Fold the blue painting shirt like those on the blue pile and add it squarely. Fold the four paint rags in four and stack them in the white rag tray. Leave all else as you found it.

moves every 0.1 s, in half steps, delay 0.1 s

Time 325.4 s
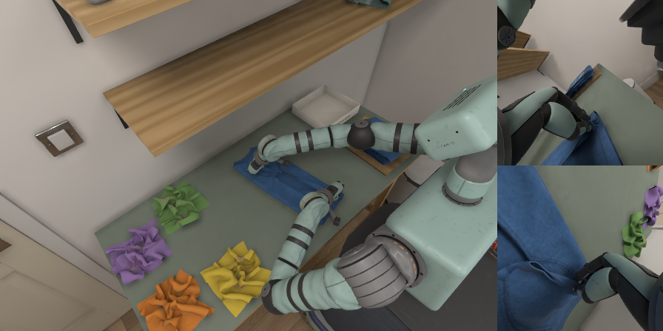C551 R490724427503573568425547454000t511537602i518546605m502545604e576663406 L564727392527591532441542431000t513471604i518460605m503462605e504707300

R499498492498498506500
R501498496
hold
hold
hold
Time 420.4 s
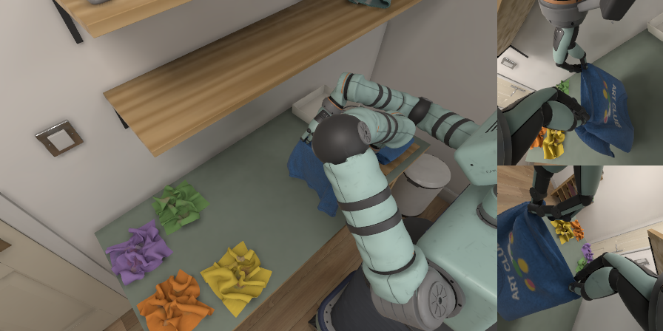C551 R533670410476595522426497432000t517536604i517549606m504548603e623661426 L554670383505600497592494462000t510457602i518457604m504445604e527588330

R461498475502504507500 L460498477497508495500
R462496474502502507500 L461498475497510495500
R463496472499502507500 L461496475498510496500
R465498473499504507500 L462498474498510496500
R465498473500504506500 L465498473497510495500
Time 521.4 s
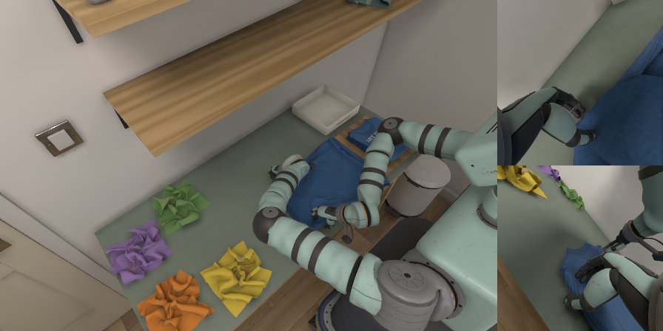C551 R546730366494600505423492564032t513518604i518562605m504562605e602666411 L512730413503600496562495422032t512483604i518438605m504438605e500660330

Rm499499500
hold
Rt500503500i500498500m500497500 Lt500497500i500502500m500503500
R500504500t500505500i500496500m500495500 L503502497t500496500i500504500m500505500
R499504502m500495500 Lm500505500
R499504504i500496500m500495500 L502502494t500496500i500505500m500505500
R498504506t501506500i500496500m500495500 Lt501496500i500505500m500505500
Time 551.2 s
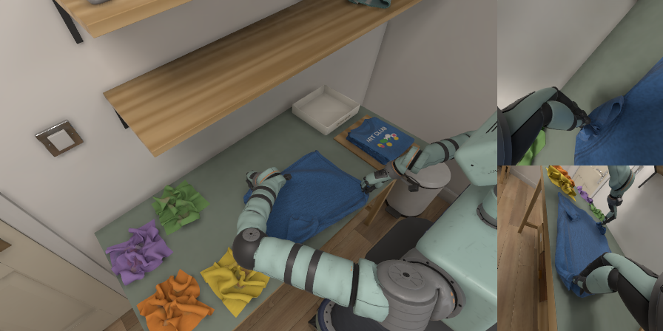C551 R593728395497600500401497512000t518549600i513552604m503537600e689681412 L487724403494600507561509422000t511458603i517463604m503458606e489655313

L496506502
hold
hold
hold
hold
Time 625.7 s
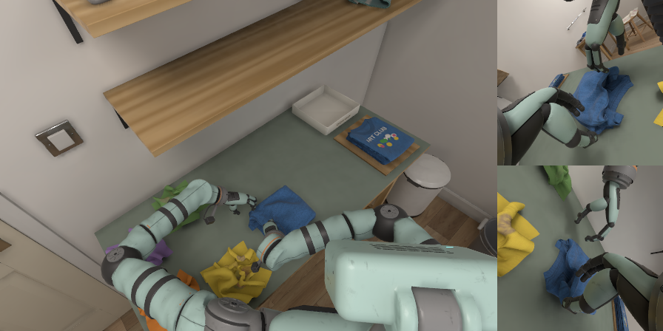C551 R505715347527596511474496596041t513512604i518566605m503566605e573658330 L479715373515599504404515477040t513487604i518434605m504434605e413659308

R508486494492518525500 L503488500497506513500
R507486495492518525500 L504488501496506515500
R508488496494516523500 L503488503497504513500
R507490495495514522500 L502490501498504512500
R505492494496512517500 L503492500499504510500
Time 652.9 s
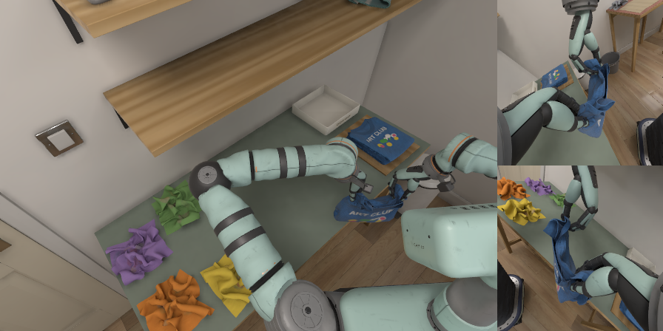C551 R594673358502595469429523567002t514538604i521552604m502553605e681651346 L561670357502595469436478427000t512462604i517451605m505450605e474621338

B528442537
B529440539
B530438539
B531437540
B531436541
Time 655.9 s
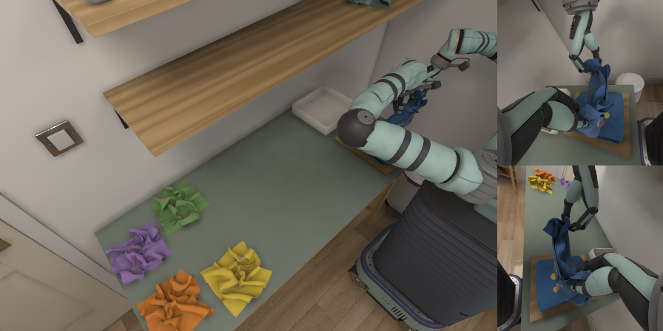C551 R642673458519595476404523514001t515538604i521552604m502552605e720651495 L616670438519595475489477403000t511461604i517451605m505449605e554621372

hold
hold
hold
hold
hold
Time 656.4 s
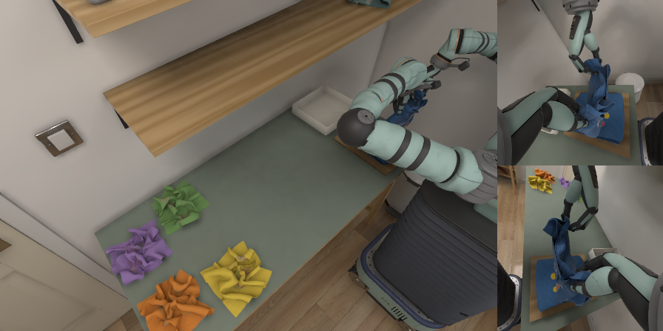C551 R642673459519595475404523514001t515538604i521552604m502552605e720651495 L616670438519595475489477403000t511461604i517451605m505449605e554621372

hold
hold
hold
hold
hold
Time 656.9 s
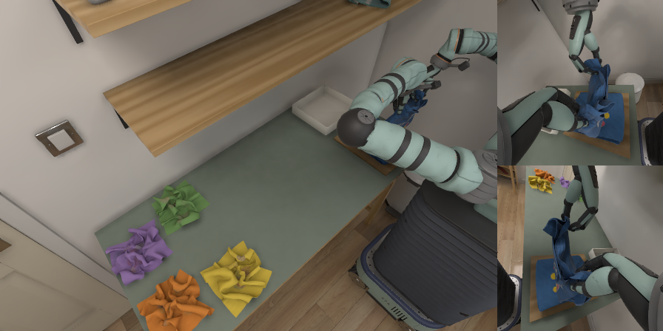C551 R642673459519595475404523514001t515538604i521552604m502552605e720651495 L616670438519595475489477403000t511461604i517451605m505449605e554621372

hold
hold
hold
hold
hold
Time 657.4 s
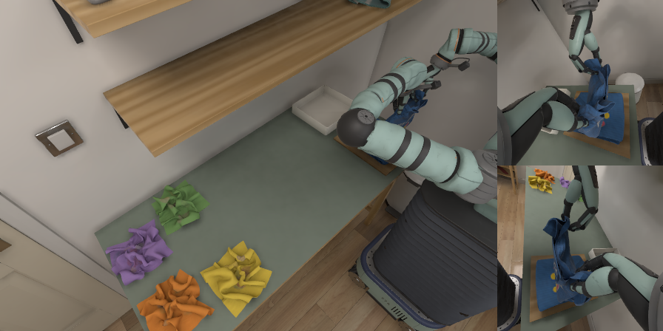C551 R642673459519595475404523514001t515538604i521552604m502552605e720651495 L616670438519595475489477403000t511461604i517451605m505449605e554621372

hold
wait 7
R506498492498500499500 L506498492498500499500
R512498486495500496500 L512498486495500496500
R517498480492500494500 L517498480492500494500
R521500475491500492500 L521500475491500492500
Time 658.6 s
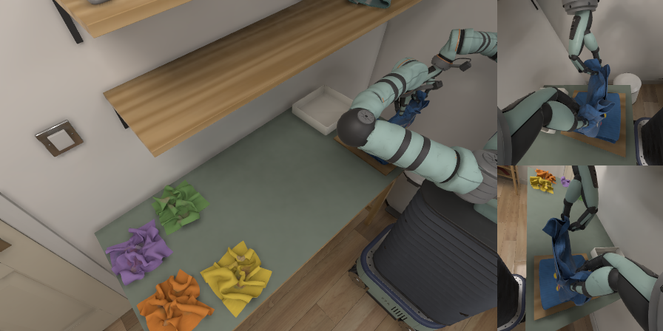C551 R645674456522594472404526513001t515538604i521552604m502552605e721650495 L618670436522594472489474404000t511461604i517451605m505449605e554621372

R522504474488500493500 L523504472489500491500
R523506472486500491500 L522506471486500491500
R522508471486500488500 L520508473485500490500
R520510473486500488500 L520510473486500488500
R518512476488500490500 L519514474488500490500
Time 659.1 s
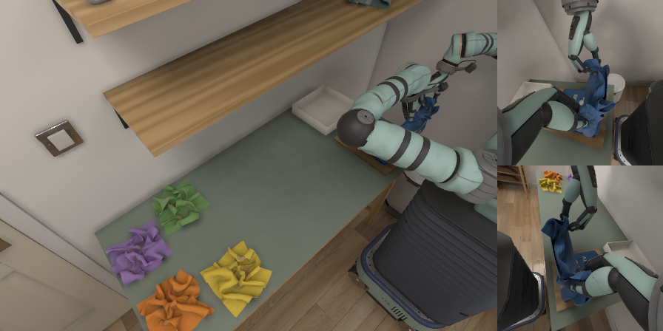C551 R651676449530587461407536510001t515538604i521552604m502552604e724650494 L624672428530587461486464408000t511461604i517451605m505449605e554623372

R516516477488500490500 L516516477488500490500
R515518479486500491500 L515518479488500490500
R513518482488498493500 L513518482488500493500
R509514486492498494500e498520499 L509516486491500495500
R506508490495500496500e498516499 L506510490495500496500
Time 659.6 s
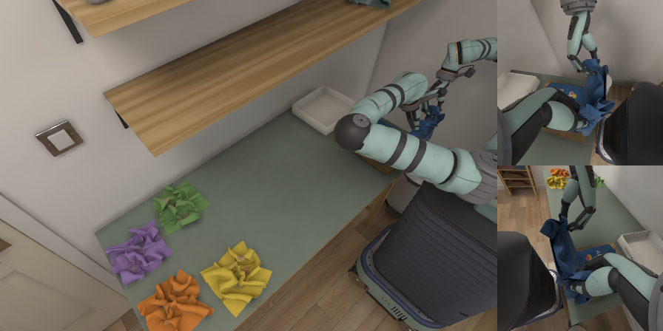C551 R655681444537580453411545505001t515538604i521552604m502552604e725654494 L628677423537580452482456412000t511461604i517451605m505449605e553627373

R505504494497500497500 L504504493497500497500
hold
hold
hold
R500496497
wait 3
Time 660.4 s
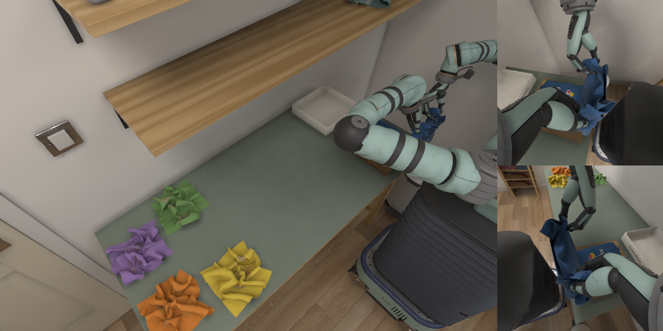C551 R655682443538579452411546504001t515538604i521552604m502552604e725655494 L629678423538579451482455413000t511461604i517451605m505449605e553627373

hold
R496500505 L496500505
R491502511498500499500 L491502511498500499500
R486504517497500497500 L485506518497500497500
R482508524497500497500 L481510526497500497500
R480512527497500497500 L477512530497500497500
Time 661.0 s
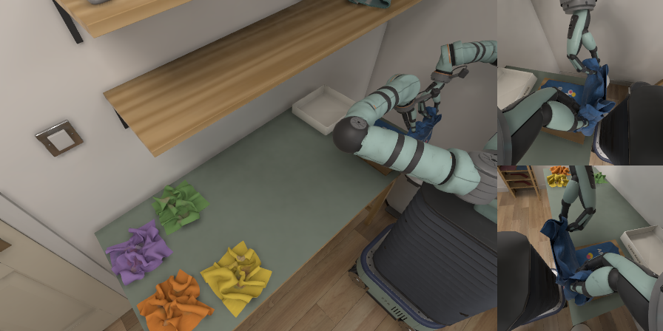C551 R652683447539577450412547503001t515538604i521552604m502552604e723656494 L625680427539577450481453414000t511461604i517451605m505449605e553630375

R478512529495500496500 L476514532495500496500
R476512529495500496500 L474516531495500496500
R476516529497500497500 L474518531497500497500
R478518529497500497500 L476518532497500497500
R480518527497500497500e480522496 L476520532497498497500
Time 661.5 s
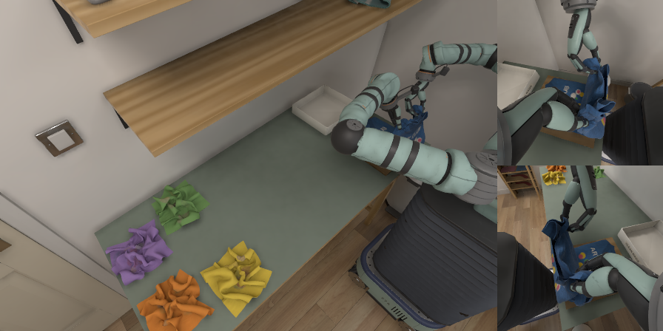C551 R645688456542573447414550501001t515538604i521552604m502551604e718659494 L618685436542573446479450416000t511461604i517451605m505450605e554636378

R480518527497500497500 L478522529497500497500
R478520526 L476522529498500499500
R478522526498500499500 L477524528498500499500
R481522526497500497500 L477526528497500497500
R481524526497500497500 L478526529497500497500
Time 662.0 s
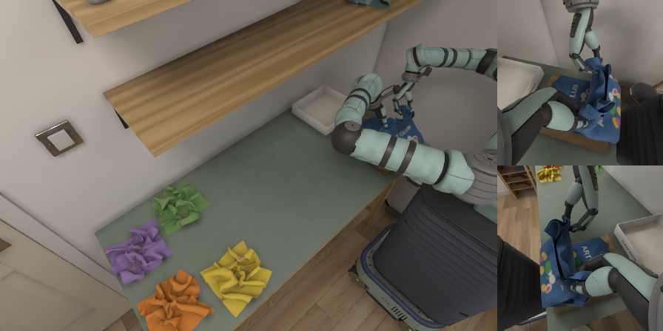C551 R639695464544570444415553499001t515538604i521552604m502551604e713664493 L611692445544570444478448418000t511461604i517451605m505450605e556642383

R479524525497500497500 L480526527496500499500
R481524523497502497500 L481526526496500499500
R481524523497500497500 L481528526497500497500
R482526524497500497500 L479530525
R482526524 L479530525498498499500
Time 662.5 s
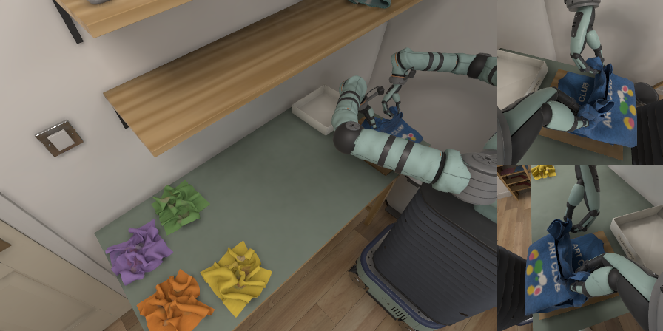C551 R633702471546566441417555497001t515538604i521552604m502551604e706667491 L605701453546567441476446420000t511461604i517451605m505450605e560649389

R483524520498500499500 L482526521497498497500
R486522517497500497500 L486524517497500497500
R490516512 L488520514
R494510508 L492512509500500500500
R497504503501500498500 L497504503
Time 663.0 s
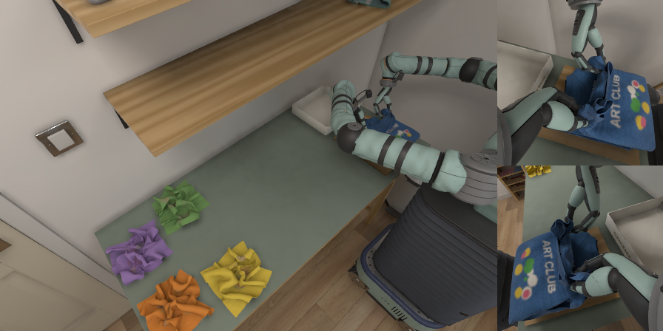C551 R630708476547565440418556496001t515538604i521552604m502551604e701669489 L601708458547564440475444421000t511461604i517451605m505450605e564654394

R501500498
hold
hold
hold
R500500500498500499500 L500502500497500497500
R500504503495500496500 L499506502494500495500
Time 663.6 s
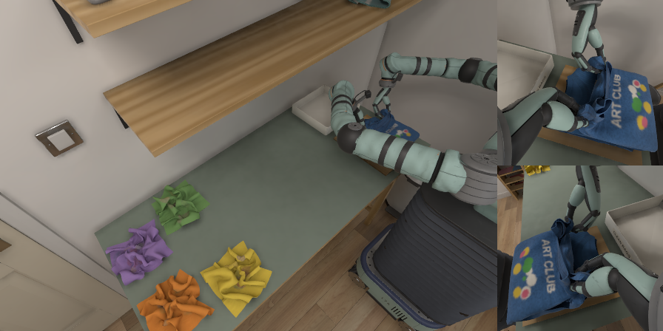C551 R630709476547564440418557496001t515538604i521552604m502551604e700669489 L601708458548564440475444421000t511461604i517451605m505450605e565654394

R499510504491500495500 L497512503491500495500
R498514506488500493500 L496516505490500494500
R496516507488500490500 L496518505489500491500
R498516506489500491500 L496518505489500491500e538532526
R499512504492500494500 L497514503491500495500e536530522
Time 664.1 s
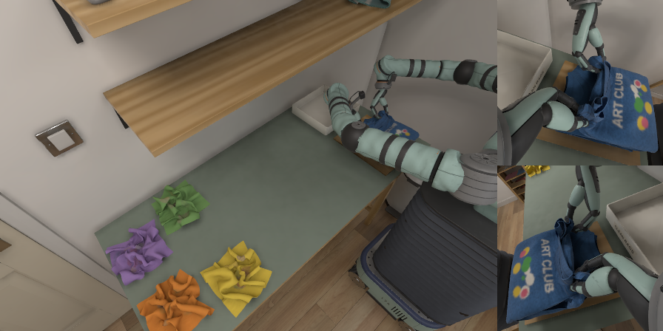C551 R629713478552554434422562491001t515538604i521552604m502551604e694670487 L600712460552554434471439426000t511461604i517451605m505450605e571660400

R500508503495498496500 L500510497493500496500e527522518
R501502498497498497500
hold
L501496498
hold
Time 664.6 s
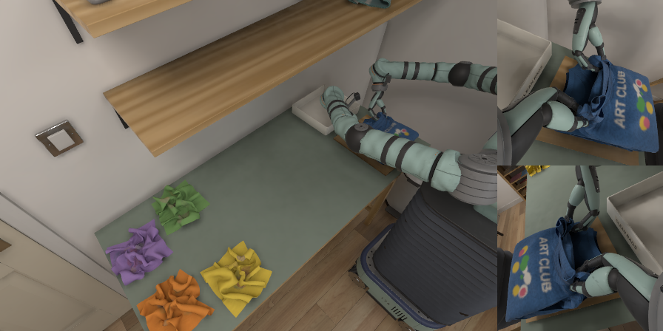C551 R629714478554550432424564487001t515538604i521552604m502551604e692671486 L600714460553550432469436429000t511461604i517451605m505450605e574662402

hold
hold
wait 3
R504496498t503531480i496482492m501491496 L500496494t506469481i500521490m499510495
Rt501516491i497491497m501498499 L500494494t504485491i500510495m499503498
R504494498t499490500i498505501m501509501 L500494494t502511500i501493500m499491500e504510501
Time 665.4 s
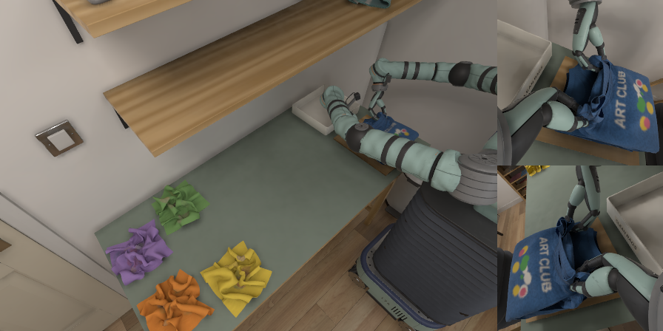C551 R629714479554550432424564488001t514538604i519552604m502551604e692671487 L599714460553550432469436429000t511461604i517451605m504450605e574662401

R504494498t499475500i500514501m501515501 L501494493t502524501i501483501m500485501e503512500
R504494498t499472500i499515501m501515501 L501494493t502529501i501480501m500484501e503510500
R504494498t499479500 L500494494t500520500i500487500e504508501
R504494498t500492500i500504500m500508500 L500496494t500509500i500496500m500494500e504508501
R506494500m499506500 L500494494t500502500m499495500e504506501
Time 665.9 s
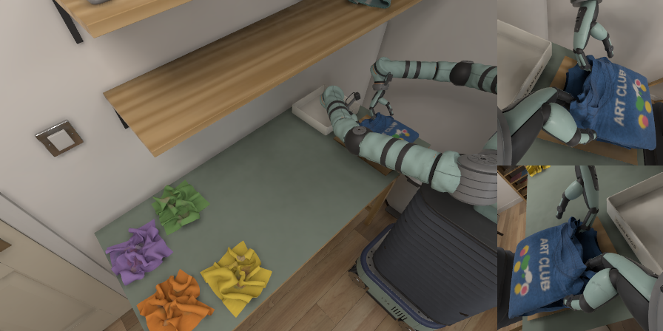C551 R630713479554550432424564488042t513512604i517567606m504566605e693670487 L599713459553550432470436429041t513488604i518433605m504435605e573665400

Rt500501500i500499500 L499494492
R505496497 L499494492t500499500
R505494497m500501500 L500494494m500501500
R504494498m500499500 L500494494
Rm500498500 Lm500502500
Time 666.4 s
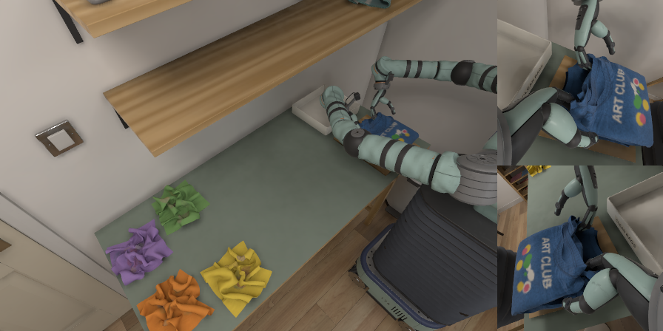C551 R631713479554550432424564488044t513512604i517567606m503570605e694670488 L599713458553550432469436429043t513488605i518433606m503431605e572665399

R501496498m500497500
R502494501503500503500 L498494499504500501500m500501500
R502490507508500506500m500498500 L493490499507500504500
R501488511511502509500 L489488501511500509500
R500486516515500510500 L485484503514500512500
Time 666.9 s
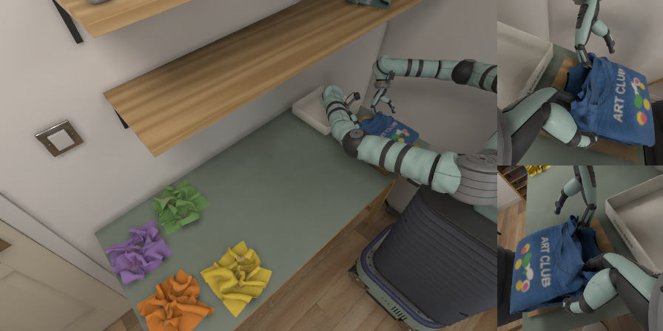C551 R631712481552554434422562490042t513512604i517567606m503567605e696669488 L597712458552554434471438427042t513488605i518433606m503433605e570664397

R499482520517500511500 L482482503517500511500
R498480522518500513500 L479482503518500513500
R499482520517500514500 L482482503518500513500
R499486517515500513500 L485484503515500513500
R498488514512500510500 L487488503512500510500
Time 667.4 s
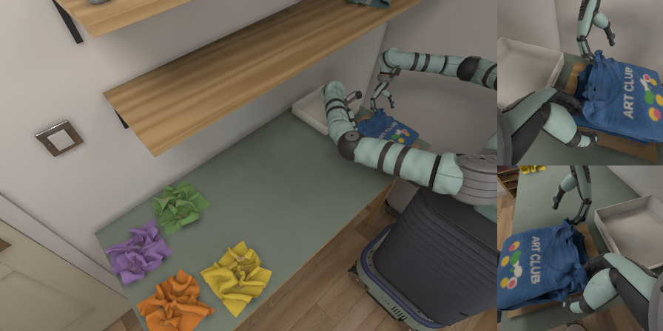C551 R630709487544570443415553499042t513512604i517567606m503567605e701668490 L592708460544570444478447418042t513488605i518433606m503433605e564661392

R499490510508500506500 L492490501509500505500
R502492504506500502500 L494494498505500504500
L498496499502500501500
R500496497500500500500 L501496498
hold
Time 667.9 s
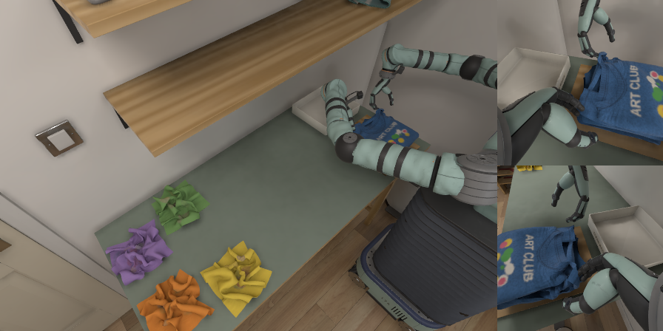C551 R629707489541575448413550502042t513512604i517567606m503567605e702667490 L590707461541574447480451415042t513488605i518433606m503433605e563661391

hold
hold
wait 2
R499498504503500503500 L498494496503500503500
R494498513506500505500 L495492493506500505500
R489498522511500509500 L492490491508500506500
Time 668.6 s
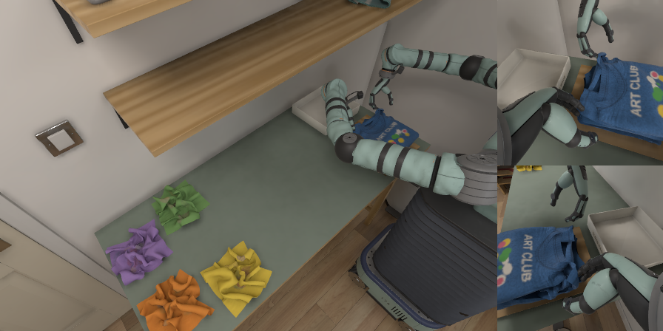C551 R629708491540576449412548503042t513512604i517566606m503567605e701667490 L589707461540576449481452414042t513488605i518433606m503433605e562660389

R487498528515500510500e488510495 L491486489510500506500
R490498531517500511500 L489484488514500509500
R494496526518500513500 L486484488514500512500
R500494518520500514500 L486484488514500512500
R507492511518500515500 L486482488515500510500
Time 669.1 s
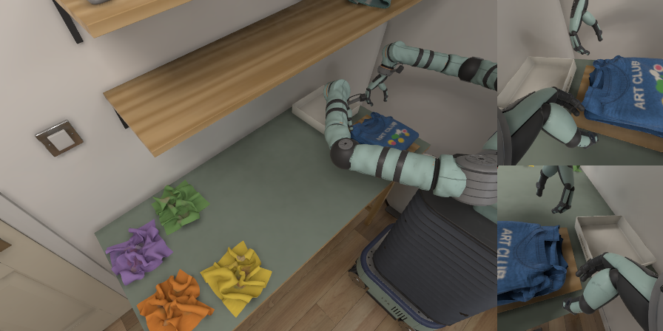C551 R626708499531587462407537510042t513512604i517566606m503567605e703669490 L585704459532585459485461409042t513488605i518433606m503433605e557659382

R510484506518500515500 L486482488515500510500
R513476503518500513500 L487484487514500512500
R513470503517500511500 L489486488512500510500
R512468502514500512500 L489486491512500507500
R509472502511500509500 L491488492509500508500
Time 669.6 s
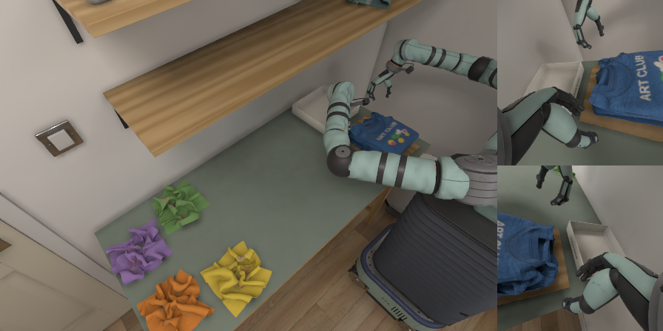C551 R628702501518595477404522514042t513512604i517566606m503567605e712669491 L582700456524593470488472405042t513488605i518433606m503433605e553658375

R507480501506500505500 L495492493506500505500
R504486501503500503500 L498494496
R501494498502500501500
hold
hold
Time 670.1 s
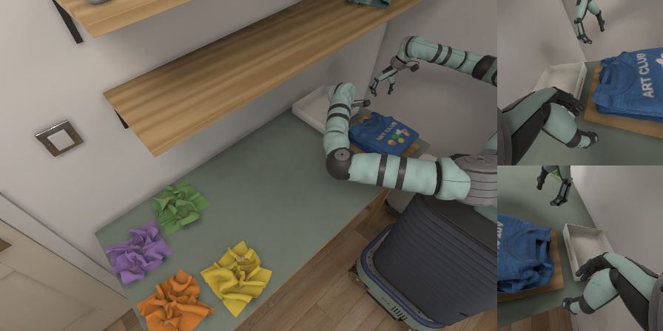C551 R629700502516597480403519515042t513512604i517566606m503567605e714669491 L580700456522594473489475404042t513488605i518433606m503433605e553657373

R496496492500504497500t500503500i500497500m500497500 L501498496502500501500
R490496487498508496500t500505500i500495500m500495500 L500496494
R485496480496510492500i500494500m500495500 L498496490503498503500
R482498475496512489500t500504500i500495500m500495500 L496496489505496504500
R479498472495516488500t500504500m500496500 L497496487503496503500
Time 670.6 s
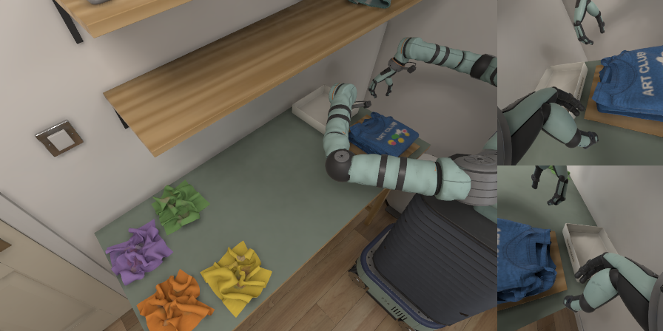C551 R626700498520595476406525522032t513516604i517561606m503561605e710667492 L580700455520595475491477403042t513488605i518433606m503433605e552657371

R479500469495518488500t500499500m500501500 L497496487502496504500
R477500468495518488500t500508499i500493499m500498500 L496494486503496505500
R479500466495518488500t500501500i500499500m500499500 L496494486505496504500
R481500466493518486500t500506499i500496499m500497499 L497496487505496504500
R481500466493518486500t500499500i500503500m500499500 L496496489503496505500
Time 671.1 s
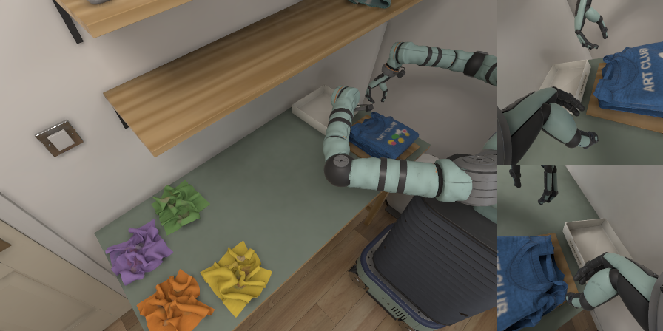C551 R620701489527590467415538536024t513521604i517556605m503559605e702663492 L578699452517596479496480402042t513488605i518433606m503433605e550657367

R480502465496518486500 L497496487502496504500
R480504465497520487500t500498501m500501501 L496496486503496503500
R478506461499518486500 L496496486505496504500
R481508458499518486500 L497494487505496504500
R484512460499518486500 L497494487503496505500
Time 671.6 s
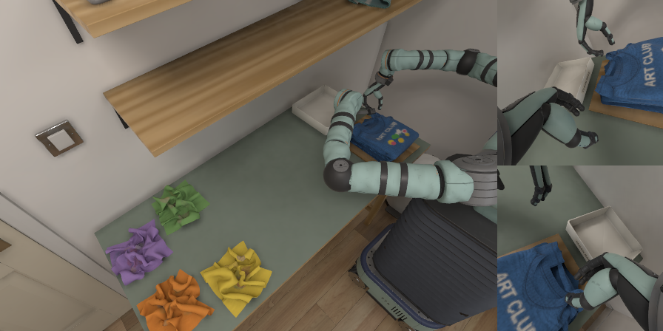C551 R614703478532585459429550549026t513520605i517559605m503559606e691660490 L577699449514598483500483401042t513488605i518433606m503433605e549656362

R489518467499516486500 L497496487503496505500
R495524478498512490500 L497498487503496503500
R500528487498508493500 L498496490503496503500
R505530494e495526491 L498494493
R504526495500502500500 L500496494500498503500
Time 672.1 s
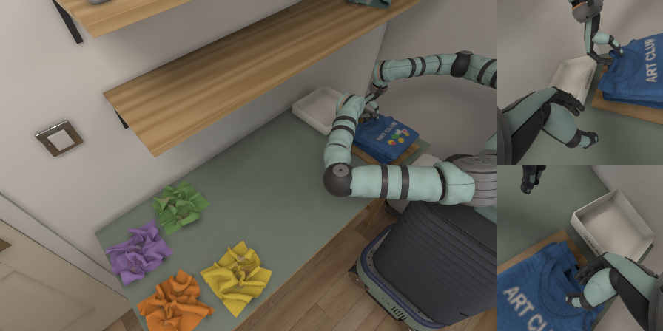C551 R613710473536582455439557555026t513520605i517559605m503559606e686662487 L576698446511598486504486401042t513488605i518433606m503433605e548655359

R504516498
hold
hold
R503496497
hold
hold
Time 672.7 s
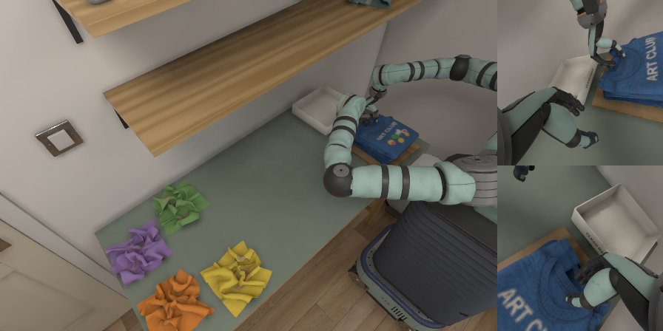C551 R613713473535582455439557555026t513520605i517559605m503559606e687664487 L576699446511598486505485401042t513488605i518433606m503433605e548655358

L504496498
R503496500 L504496501
hold
hold
hold
R505498497497500497500
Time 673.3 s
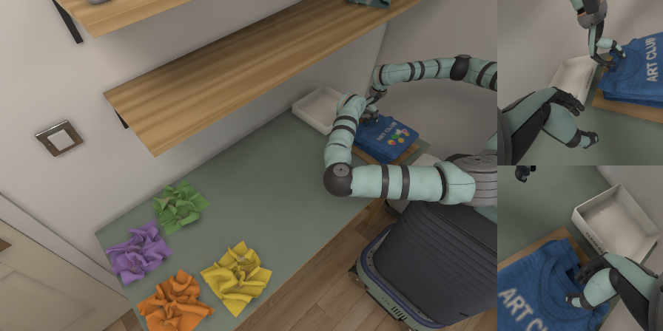C551 R613712473535582455439557555026t513520605i517559605m503559606e687664487 L576698446511598486505485401042t513488605i518433606m503433605e548655359

R508498494492502494500
R509498489489502488500
R510498488486502486500
R509498489488502490500
R508498491491502492500
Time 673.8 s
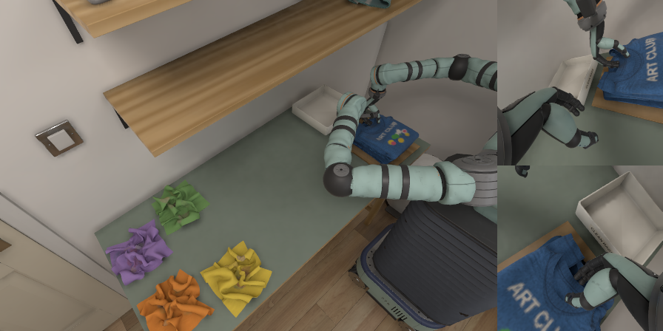C551 R615712470542574447446567550026t513520605i517559605m503559606e685663486 L576698446511598486505485401042t513488605i518433606m503433605e548655359

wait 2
R503496500
hold
Rt500504500i500498500m500497500
R502498501t500506500i500492500m500494500
R502500501t500506500i500490500
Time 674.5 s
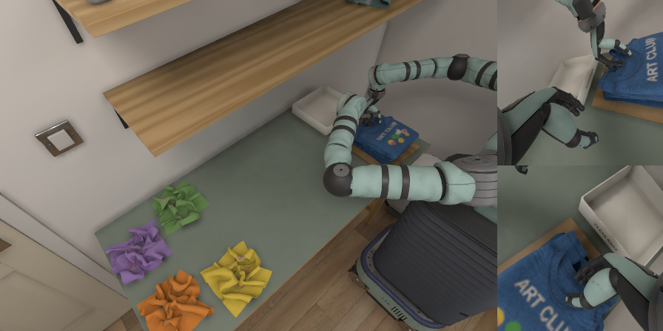C551 R616712470543571445448570549023t513522605i517558605m503557606e684663486 L576698446511598486505485401042t513488605i518433606m503433605e548655359

R500500500t500505500i500495500m500494500
R500500500t500505500i500496500m500494500
R499500502t500503499i500498499m500498499
R499502502t501514495i500490497m500495498
Rt500503499i500498499m500498499
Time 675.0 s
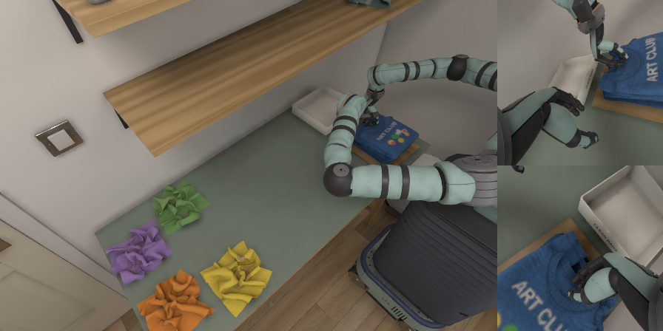C551 R615713470543571445448570549007t513529604i517548605m503550605e683663486 L576698446511598486505485401042t513488605i518433606m503433605e548655359

R500500500t501511496i500494498m500495498
R502500501t502517492i499490495m500493497
R502500501t502519490i499488494m500493497
Rt500493503i500504502m500504502
Rt501492503i501503502m500504503
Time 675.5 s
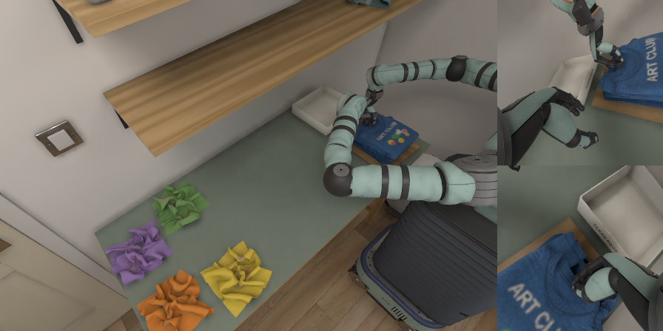C551 R614714471543571445448570549000t512540600i517545603m503543603e683664485 L576698446511598486505485401042t513488605i518433606m503433605e548655359

Rt500491503i501504501m500504502
Ri501502501m500502501
Ri500501500
Rt500499501i500499500
Ri500499500
R503498497506500502500
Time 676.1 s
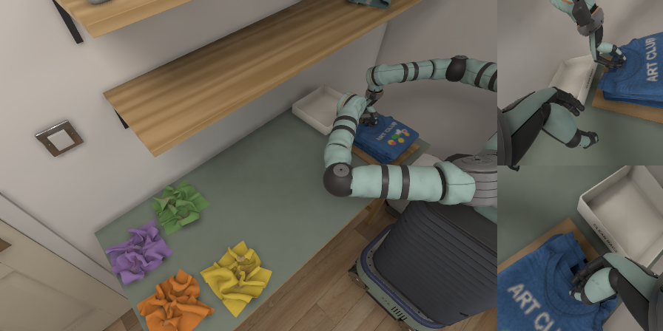C551 R614714471543571445448570549006t512530604i518548605m503548605e683664485 L576698446511598486505485401042t513488605i518433606m503433605e548655359

R503500497510500506500
R504502495515500513500
R507504495520500517500
R507504495520500514500
R504502495514500509500
